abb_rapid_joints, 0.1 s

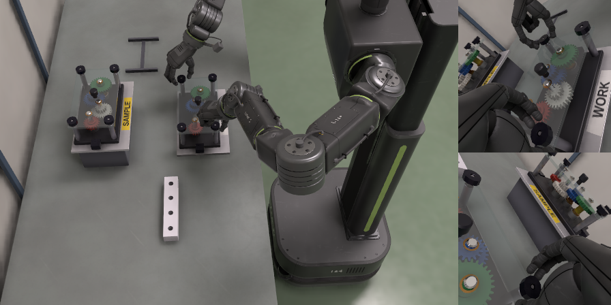R joints 108 37 -121 110 61 -43 63, 535 -84 95, 0 0 -100, 90 44 0, 32, tips 13 17 105, 20 62 105, 6 61 105, -8 34 55, -18 32 50. L joints 105 51 -117 130 54 -48 60, 445 101 96, 0 0 -100, -82 57 0, 32, tips 13 -17 104, 20 -62 105, 5 -61 105, -8 -34 56, -18 -33 50. Torso joints 711. Base. Camera 457 1000 1173, -3 -60 -80, -100 5 0
T_ROB_R: MoveAbsJ [107.9,37.2,-121.4,110.1,61.2,-42.6,63.1], vmax, fine, tool0;
T_ROB_R: g_MoveTo 31.9;
T_ROB_R: Set_thumb [12.9,17.0,104.6];
T_ROB_R: Set_index [19.6,61.6,105.1];
T_ROB_R: Set_middle [5.6,61.4,105.2];
T_ROB_R: Set_ring [-8.1,34.0,55.0];
T_ROB_R: Set_little [-17.9,32.5,49.7];
T_ROB_L: MoveAbsJ [104.9,50.6,-117.1,130.0,53.7,-48.1,60.4], vmax, fine, tool0;
T_ROB_L: g_MoveTo 32.1;
T_ROB_L: Set_thumb [12.7,-17.0,104.1];
T_ROB_L: Set_index [19.8,-62.0,104.9];
T_ROB_L: Set_middle [5.1,-61.4,105.1];
T_ROB_L: Set_ring [-8.1,-33.8,55.5];
T_ROB_L: Set_little [-17.8,-32.9,49.7];
Set_torso [711.5];
Set_base [0.0,0.0,0.0];

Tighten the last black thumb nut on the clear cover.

T_ROB_R: MoveAbsJ [107.8,37.2,-121.4,110.1,61.1,-42.6,63.2], vmax, fine, tool0;
T_ROB_R: g_MoveTo 32.2;
T_ROB_R: Set_thumb [12.9,16.1,104.8];
T_ROB_R: Set_index [20.0,62.1,105.2];
T_ROB_R: Set_middle [5.6,61.2,105.2];
T_ROB_R: Set_ring [-8.2,34.3,54.5];
T_ROB_R: Set_little [-17.7,32.5,49.6];
T_ROB_L: MoveAbsJ [104.8,50.6,-117.1,129.9,53.6,-48.1,60.3], vmax, fine, tool0;
T_ROB_L: g_MoveTo 32.2;
T_ROB_L: Set_thumb [13.0,-16.6,104.0];
T_ROB_L: Set_index [19.8,-62.3,104.9];
T_ROB_L: Set_ring [-8.1,-33.9,55.7];
T_ROB_L: Set_little [-17.5,-32.9,49.8];
Set_base [0.0,0.1,0.0];
